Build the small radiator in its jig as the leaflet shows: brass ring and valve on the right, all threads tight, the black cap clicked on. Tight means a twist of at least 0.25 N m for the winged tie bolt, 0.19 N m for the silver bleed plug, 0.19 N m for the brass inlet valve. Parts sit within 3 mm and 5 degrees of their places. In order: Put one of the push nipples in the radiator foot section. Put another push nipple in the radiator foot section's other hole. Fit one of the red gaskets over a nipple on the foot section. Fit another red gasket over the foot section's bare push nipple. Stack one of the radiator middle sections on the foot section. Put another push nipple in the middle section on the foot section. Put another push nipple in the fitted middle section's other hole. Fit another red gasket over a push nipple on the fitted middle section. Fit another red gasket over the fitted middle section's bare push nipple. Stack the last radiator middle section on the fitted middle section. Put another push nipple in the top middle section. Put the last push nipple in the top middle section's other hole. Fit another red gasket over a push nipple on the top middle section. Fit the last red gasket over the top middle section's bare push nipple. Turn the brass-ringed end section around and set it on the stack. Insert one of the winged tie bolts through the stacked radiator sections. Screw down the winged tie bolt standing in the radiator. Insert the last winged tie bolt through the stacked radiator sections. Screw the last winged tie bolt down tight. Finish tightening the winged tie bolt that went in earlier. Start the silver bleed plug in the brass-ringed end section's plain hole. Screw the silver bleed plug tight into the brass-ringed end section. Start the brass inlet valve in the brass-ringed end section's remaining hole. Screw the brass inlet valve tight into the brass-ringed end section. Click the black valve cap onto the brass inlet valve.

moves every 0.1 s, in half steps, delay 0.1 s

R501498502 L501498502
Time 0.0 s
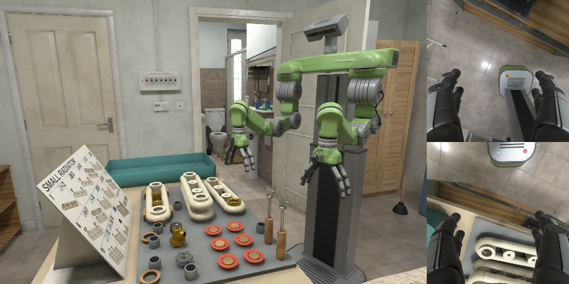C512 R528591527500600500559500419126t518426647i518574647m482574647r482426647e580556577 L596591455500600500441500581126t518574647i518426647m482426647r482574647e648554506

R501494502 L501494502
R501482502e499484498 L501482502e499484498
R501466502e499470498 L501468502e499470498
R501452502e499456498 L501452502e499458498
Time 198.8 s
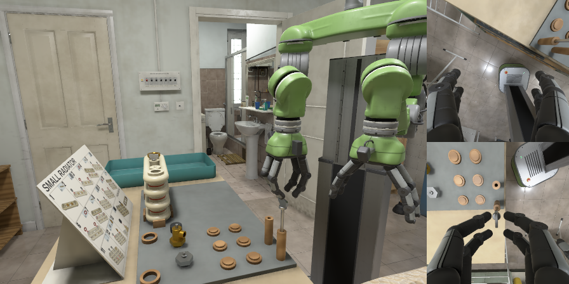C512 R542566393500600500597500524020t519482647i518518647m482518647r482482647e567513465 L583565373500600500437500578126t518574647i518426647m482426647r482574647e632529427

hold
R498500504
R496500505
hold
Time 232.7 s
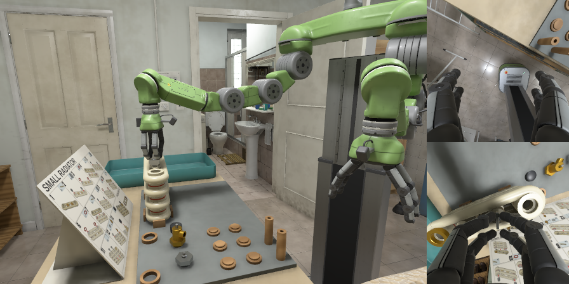C512 R445560464500600500501500400005t519490647i518511647m482510646r482490646e515514492 L583565373500600500437500578126t518574647i518426647m482426647r482574647e632530427

R503498500500382500500
R503498500500384500500
R503498500500384500500
R504498502500384500500
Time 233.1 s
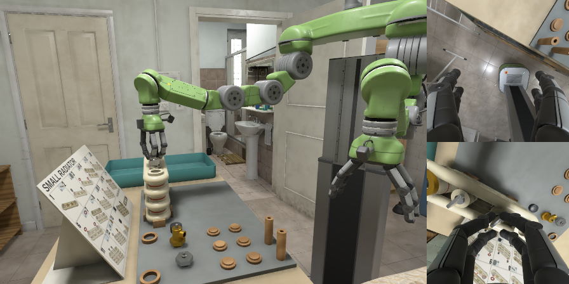C512 R445560464500600500575500434005t519490647i518511647m482510646r482489646e515512492 L583565373500600500437500578126t518574647i518426647m482426647r482574647e632530427

R504498502500384500500
R504496502498384501500
R504498499498384501500
R504498502500382500500
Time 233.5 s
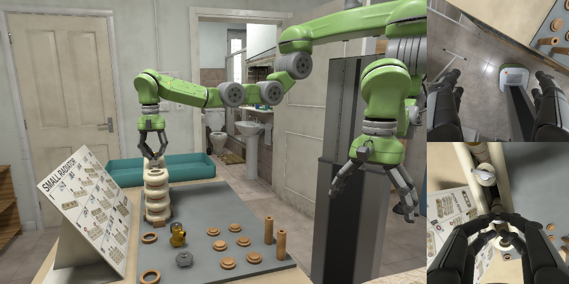C512 R445560464500600500599500511005t519490647i518511647m482510646r482489646e516509493 L583565373500600500437500578126t518574647i518426647m482426647r482574647e632530427

R503498500500384500500
R503496500498384501500
R504498502498384501500
R504498502500384500500
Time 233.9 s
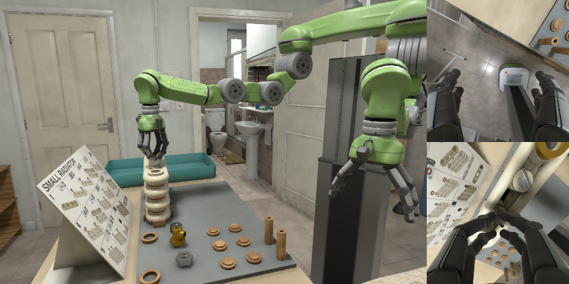C512 R445560464500600500558500582005t519490647i518511647m482510646r482489646e516505493 L583565373500600500437500578126t518574647i518426647m482426647r482574647e632530427

R504498502500384500500
R503496500498384501500
R504498502498384501500
R504498502500382500500
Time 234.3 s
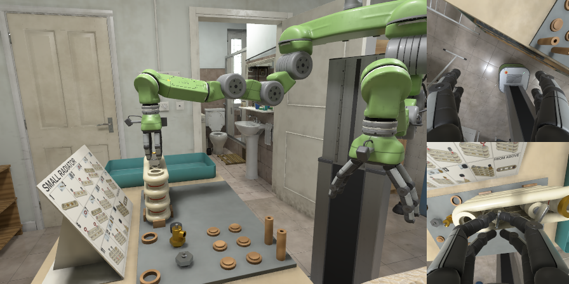C512 R445560464500600500478500598005t519490647i518511647m482510646r482490646e517501493 L583565373500600500437500578126t518574647i518426647m482426647r482574647e632530427

R503498500500392500500
R503502500500414500500
R503508500500440500500
R506522501500470500500
